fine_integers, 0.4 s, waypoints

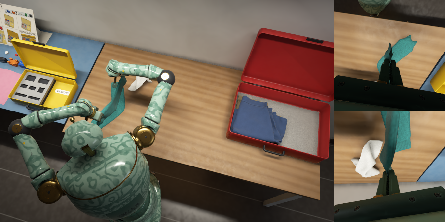R 580 -340 180, 36 -21 -91, 49 87 -1, 3. L 386 -89 179, 9 -15 -98, 80 59 -1, 4. Base. Camera -325 -123 1457, 38 -22 -90, -54 -84 -2
57974,-33955,18021,6877,26307,-1624,298,38578,-8858,17898,13446,26654,-1395,375,0,0,0

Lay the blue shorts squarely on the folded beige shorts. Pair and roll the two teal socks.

54493,-37192,17821,6961,26301,-1590,0,35204,-11927,17698,13355,26670,-1347,0,14,30,7
